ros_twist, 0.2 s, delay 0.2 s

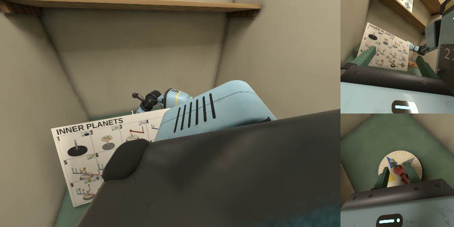R 447 -630 73, 66 2 -75, 5 -100 2, 45. L 290 -2 181, 15 -94 29, -98 -10 18, 110. Base. Head -80 37. Camera 119 -86 551, 14 -79 -60, -98 -18 0

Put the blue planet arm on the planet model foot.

right_twist: {linear: {x: -0.104, y: -0.032, z: 0.198}, angular: {x: 0.01, y: 0.02, z: -0.11}}
right_gripper: {position: 0.045}
left_twist: {linear: {x: 0.000, y: 0.000, z: 0.000}, angular: {x: 0.00, y: 0.00, z: 0.00}}
left_gripper: {position: 0.110}
cmd_vel: {linear: {x: 0.000, y: 0.000}, angular: {z: 0.00}}
head: {pan: 0.00, tilt: 0.00}
